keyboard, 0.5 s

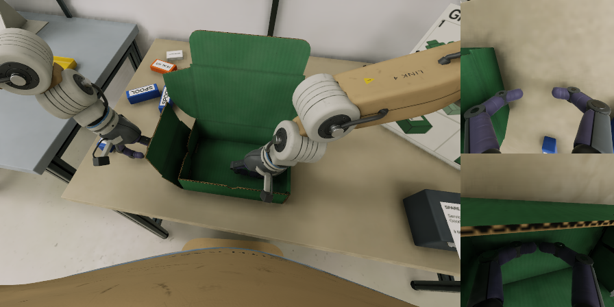R 46 520 238, -28 94 18, -95 -30 9, 3, tips 0 -9 128, 0 10 130. L -206 498 278, 33 94 0, -93 33 15, 44, tips 0 31 130, 0 -30 131. Base. Head 4 60. Camera 1325, 0 87 50, 100 0 0

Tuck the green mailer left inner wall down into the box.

R> z9 thumb 0 -2 0 L> d35 r27 s4 l3
